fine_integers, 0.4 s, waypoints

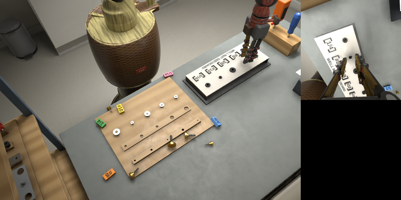R 483 410 88, 4 -8 -100, 98 -17 6, 30. Base. Camera 1026 -256 891, -55 19 -81, 45 89 -9
48348,40960,8837,23381,19592,-340,2994,0,0,0

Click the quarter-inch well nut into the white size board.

48624,40873,7952,27053,15752,-14,2994,-4,9,1
